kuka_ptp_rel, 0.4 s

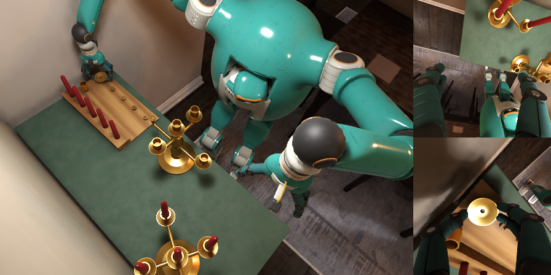R joints 95 110 -132 98 -71 40 45, 259 -601 39, -2 2 -100, -59 80 3, 50, tips 0 -33 145, 12 33 147, -12 33 146. L joints 114 63 -61 84 -73 114 -37, 490 208 441, 0 0 -100, 0 -100 0, 126, tips 0 75 145, 12 -74 147, -12 -74 147. Torso joints 457. Base. Camera 746 138 1014, -44 -17 -88, -52 85 10

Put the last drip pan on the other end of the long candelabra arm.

R: PTP_REL {A1 1.12, A2 2.65, A3 2.25, A4 1.18, A5 -1.68, A6 3.68, A7 0.56}
R: GRIP(35.0)
L: PTP_REL {A1 0.01, A2 -0.08, A3 -0.03, A4 -0.12, A5 -0.04, A6 0.01, A7 -0.05}
